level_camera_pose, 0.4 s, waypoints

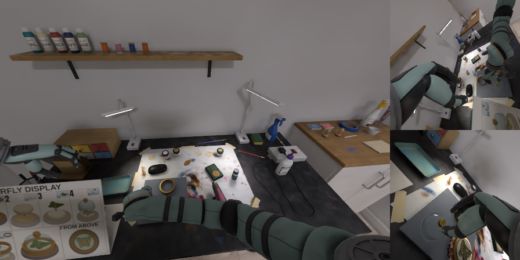R -191 614 293, 0 100 0, -17 0 99, 33, tips 13 16 105, 18 62 105, 3 62 105. L -349 327 242, 13 98 11, -73 17 -66, 30, tips 13 -18 105, 18 -61 105, 4 -60 105. Base. Camera 711, 1 61 80, 100 -2 0
R452654323500600500483500599033t500500500i500500500m500500500 L413582310513598511427517434030t500500500i500500500m500500500 B500500500

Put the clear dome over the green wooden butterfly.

R452662324500600500483500598033i500501500m501500500 Lt500499500
